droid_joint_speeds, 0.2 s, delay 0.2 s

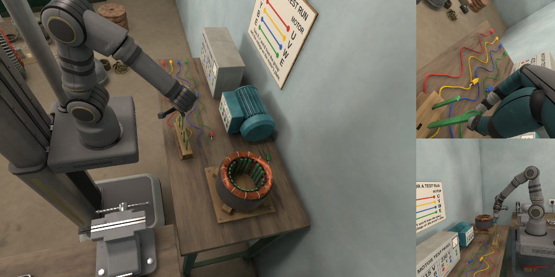R joints 14 1 -5 132 46 61 -140, 357 16 989, 18 2 -98, 2 100 2, 0, tips 13 31 105, 14 49 106, 6 37 59. Torso joints 580. Base. Camera 241 -567 1653, 22 55 -81, 97 -23 11

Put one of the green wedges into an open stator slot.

[0.14, -0.24, -0.08, -0.43, -0.15, 0.18, 0.85, 1.00, 0.000, 0.000, 0.000, 0.000, 0.000, 0.000, 0.000, 0.000, 0.000, 0.000, 0.000, 0.000, 0.00]
